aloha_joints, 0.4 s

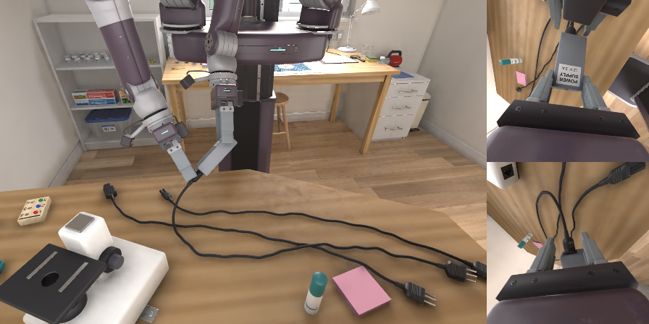R joints 16 50 34 109 127 41 105, 389 -160 111, 36 45 -82, -86 -19 -48, 51. L joints -59 16 68 81 91 -25 68, 328 -74 169, 48 2 -88, -85 -22 -47, 53. Torso joints 859. Camera 899 -55 496, -82 4 -57, 4 100 1
[-1.034, 0.281, 1.183, 1.414, 1.583, -0.439, 1.187, 0.57, 0.276, 0.871, 0.594, 1.896, 2.219, 0.720, 1.841, 0.55, 0.859]

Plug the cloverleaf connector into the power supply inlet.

[-0.945, 0.113, 1.556, 1.191, 1.264, -0.320, 1.491, 0.46, 0.483, 0.857, 0.431, 1.913, 1.850, 0.622, 2.049, 0.55, 0.859]
